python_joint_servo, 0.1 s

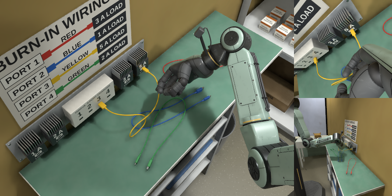R joints 92 14 98 51 -108 43, 280 -429 136, 76 56 -32, 22 -69 -69, 7, tips 22 38 129, 23 76 131, 8 52 89, -13 48 80. Torso joints 710. Base. Camera 443 101 928, -12 -55 -82, -98 21 0
arm.servo_j([1.601, 0.243, 1.713, 0.891, -1.883, 0.755])
arm.gripper.move(0.007)
arm.move_thumb(0.022, 0.038, 0.129)
arm.move_index(0.023, 0.076, 0.131)
arm.move_middle(0.008, 0.052, 0.089)
arm.move_ring(-0.013, 0.048, 0.080)
torso.move(0.710)
base.move(0.000, 0.000, 0.000)

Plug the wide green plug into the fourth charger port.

arm.servo_j([1.586, 0.208, 1.758, 0.889, -1.858, 0.618])
arm.move_index(0.024, 0.076, 0.131)
arm.move_middle(0.007, 0.053, 0.089)
